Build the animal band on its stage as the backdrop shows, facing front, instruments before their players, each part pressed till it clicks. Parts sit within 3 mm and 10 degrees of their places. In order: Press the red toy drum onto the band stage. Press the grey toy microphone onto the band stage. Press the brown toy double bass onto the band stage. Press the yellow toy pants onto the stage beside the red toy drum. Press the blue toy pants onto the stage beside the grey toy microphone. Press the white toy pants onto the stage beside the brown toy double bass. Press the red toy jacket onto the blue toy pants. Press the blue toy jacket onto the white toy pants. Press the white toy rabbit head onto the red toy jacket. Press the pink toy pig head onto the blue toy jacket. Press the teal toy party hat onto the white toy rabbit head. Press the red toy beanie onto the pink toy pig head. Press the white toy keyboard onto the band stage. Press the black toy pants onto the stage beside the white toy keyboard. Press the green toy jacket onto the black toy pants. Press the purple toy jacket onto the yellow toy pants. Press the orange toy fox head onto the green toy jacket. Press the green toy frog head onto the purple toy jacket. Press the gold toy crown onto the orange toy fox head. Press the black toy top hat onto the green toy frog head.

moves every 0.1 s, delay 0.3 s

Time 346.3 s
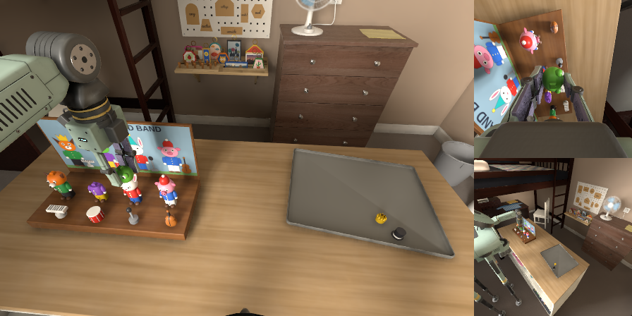C542 R433591342501600500474500403036e418548256 E505542

R460531531500492501500
R474534528501494502500
R488528518501496502500
R495520509
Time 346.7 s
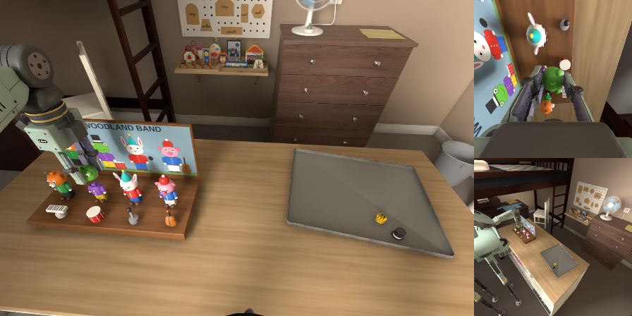C542 R409598351501600499486499401036e417554261 E505542

R499510504
hold
hold
hold
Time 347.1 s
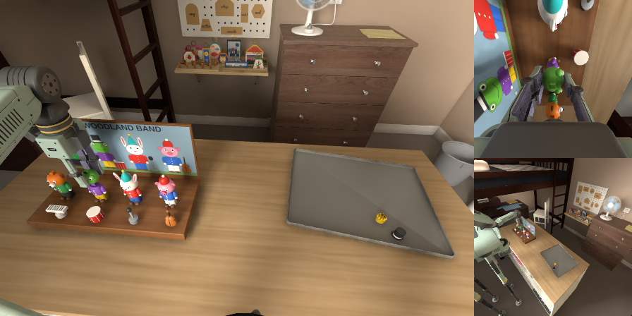C542 R404609357500600500491500400036e417559268 E505542

R501503500
R500507500
R500508500
R500508500
R500508500
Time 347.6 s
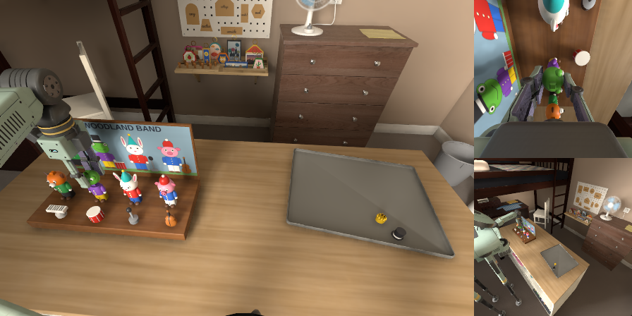C542 R404609357500600500491500400036e416560268 E505542

R500508500
R500508500
hold
R500503500
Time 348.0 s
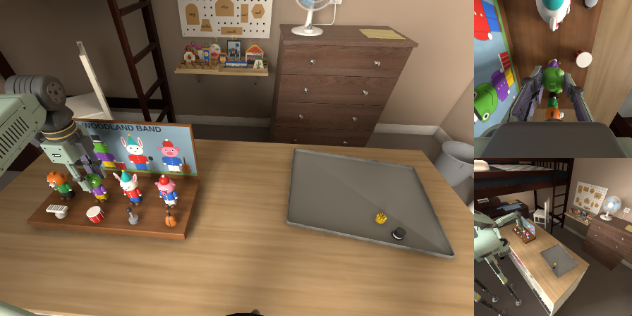C542 R404612357500600500491500400036e416561268 E505542

R500499500
R500498500
hold
hold
R500498500500500500510
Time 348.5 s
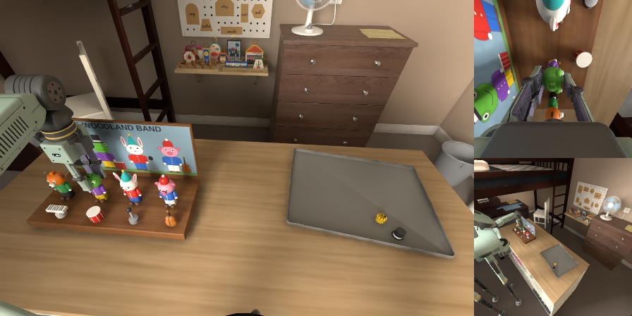C542 R404612357500600500491500400036e416561268 E505542

R500498500500500500506
hold
hold
R500492500500500500509
R500477500
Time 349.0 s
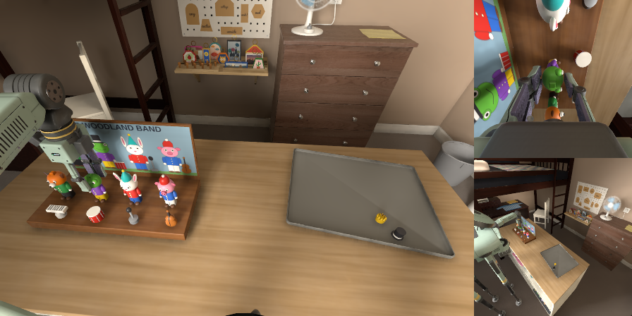C542 R404611357500600500491500400042e416561268 E505542

R503467500
R507466500500501500500
R517471499500502500489
R531478498500504500500
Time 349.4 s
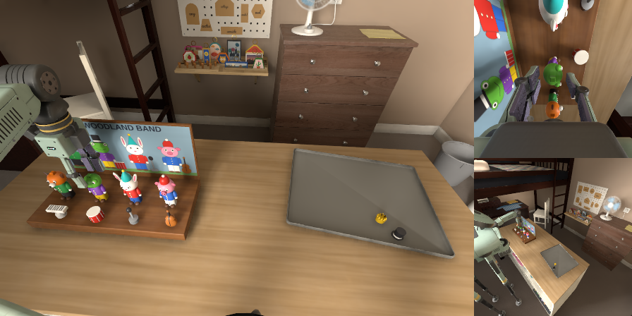C542 R404605357500600500491500400051e417559268 E505542

R546484497500506500500
R558490495500506499500
R565495495500506499500e501497500
R567499495499506500500
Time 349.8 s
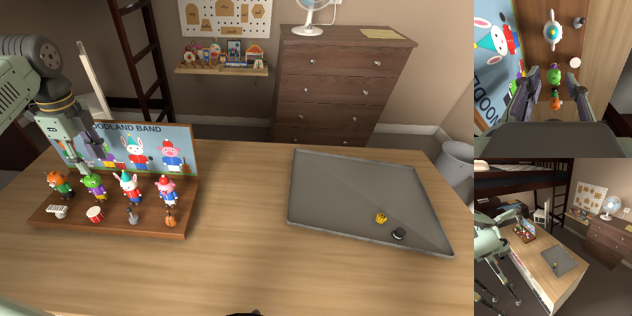C542 R414594356499600501486500401043e419552268 E505542

R567503496499506500500
R567506496500506499500
R568510495500506498500
R567514495499506499500
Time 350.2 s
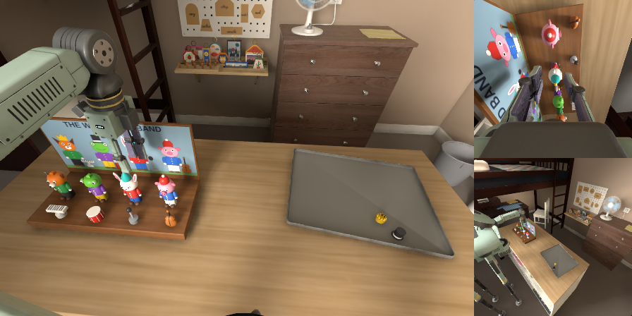C542 R441592354499600500478500403040e419549268 E505542

R569518495499506499500
R569521496500506499500
R568523496500506499500e514503536
R567523495500506499500e517504539
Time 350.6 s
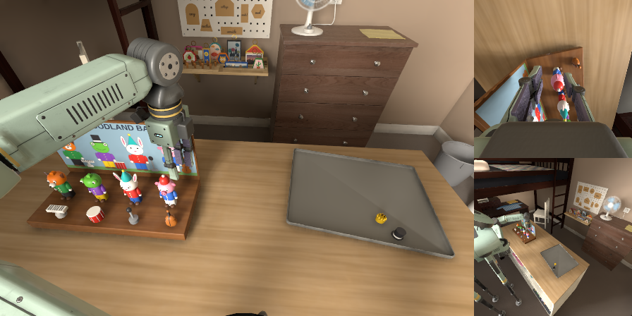C542 R470597352499600500469500405040e422547275 E505542

R569524495500506499500e522508545
R567521496500506499500e524518549
R568520495500507499500e531518551
R567518495500506499500e538509547
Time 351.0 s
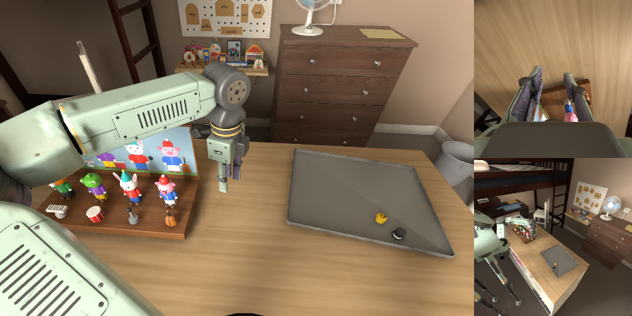C542 R499606350499600500461500408040e429547290 E505542

R568515495500506499500
R568513495500506499500
R567511496501506499500
R568509496501506499500
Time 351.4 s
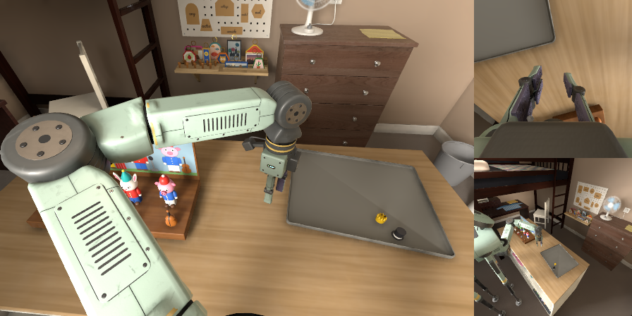C542 R528615348499600499452499412040e442552311 E505542

R569507496501506500500e560505530
R568506496500506500500
R566506496500506499500
R567506496501506499500
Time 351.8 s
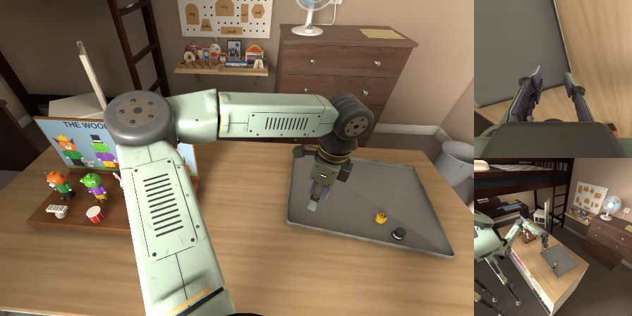C542 R557619345499600500445499417040e465552327 E505542

R564506496501506499500
R555506497500506499500
R540505499500505499500
R526504500501503499500
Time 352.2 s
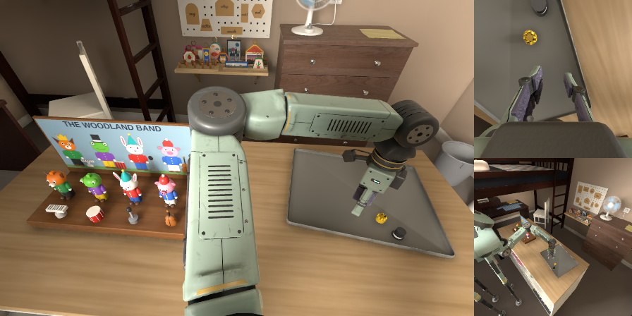C542 R586622343499600500437499422040e493554336 E505542

R514502500501502499500
R505501500
hold
hold
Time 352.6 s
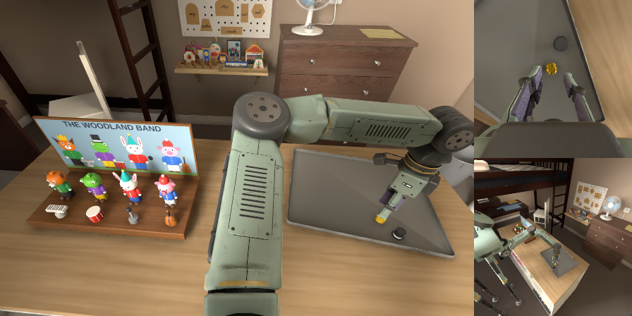C542 R600624342499600500433499426040e511557336 E505542

hold
R499509501
R499518501
R499520501
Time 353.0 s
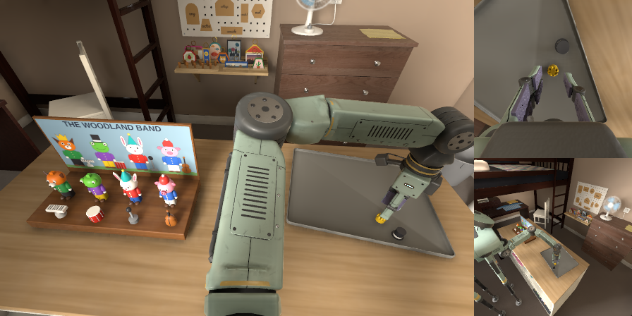C542 R602624342500600500432500427040e512557336 E505542

R500517500500500500479
R500511500
R500505500
R500501500
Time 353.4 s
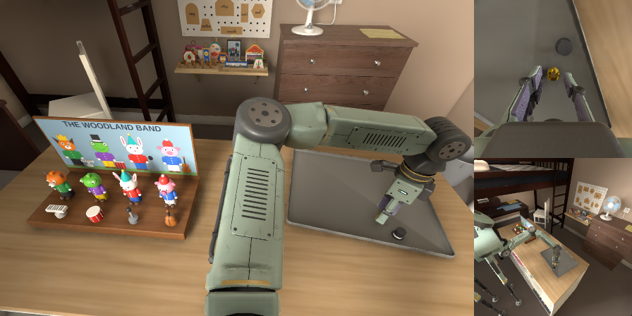C542 R601630342500600500432500427040e512560337 E505542

hold
hold
hold
R500499500
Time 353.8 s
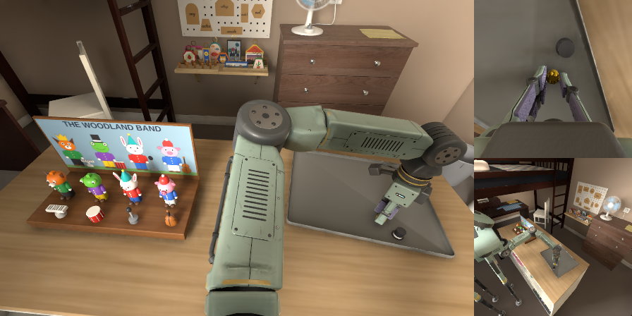C542 R602633342500600500432500427023e512561337 E505542

R500496500
R500489500
R500482500
R500479500
R500479500
R500488500
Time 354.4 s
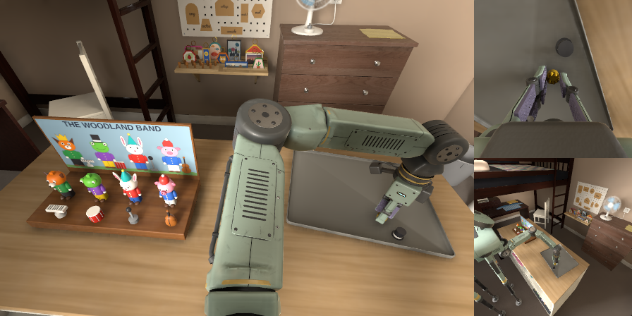C542 R601631342500600500432500427023e512560337 E505542

hold
R500500500
hold
hold
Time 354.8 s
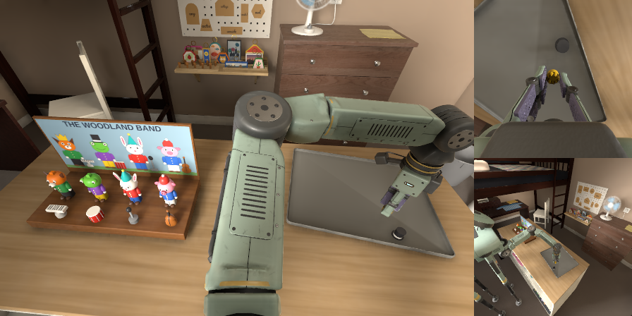C542 R602623342500600500432500427023e512556336 E505542

R497499500
R493497501e492501501
R481494502500499500500e480499501
R468493502500498500500
R452492504500497500500
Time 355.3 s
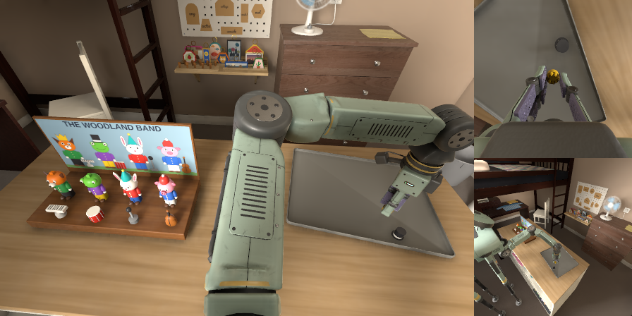C542 R601623342500600500432500427023e511556336 E505542

R441492504499498500500
R435491505499498500500
R434490505499498501500
R433488505499497501500e439496479
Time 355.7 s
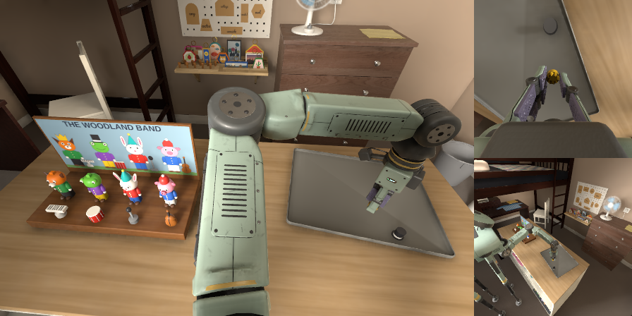C542 R588620343500600501434501425023e498554336 E505542

R434486505e441498475
R433485505499498501500e444498470
R432483505500497501500e446497465
R432481505500497501500e449498461
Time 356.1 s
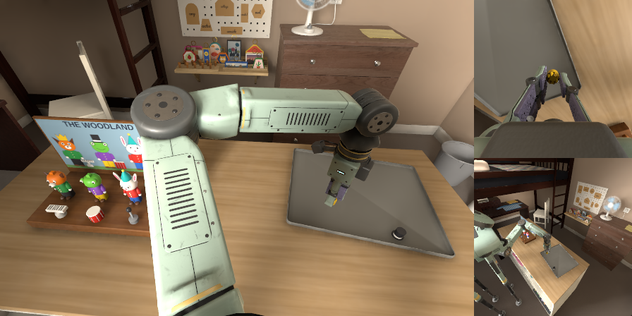C542 R560615346501600500437501423023e470551329 E505542

R434479505499498501500e455499460
R432478505499498501500e459500458
R432478505499498501500e464501458
R432479505500497501500e469502459
